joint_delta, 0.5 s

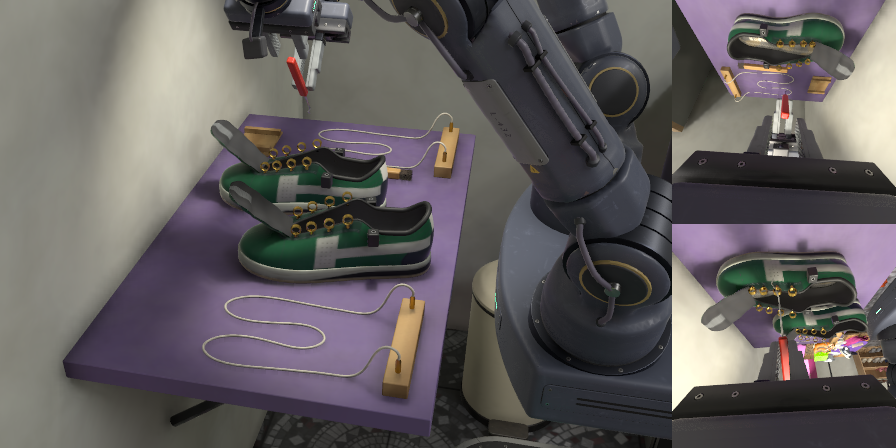R joints -9 26 -20 86 30 74 -109, 498 -162 197, 2 65 -76, -100 2 0, 11. L joints -13 36 22 73 5 63 -63, 498 -83 277, -1 -64 -77, 100 -2 0, 30. Torso joints 473. Base. Camera 210 913 645, 18 -82 -54, -98 -22 0

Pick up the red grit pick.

R500500500500500500500489 L472550492520485429512500 B500500500
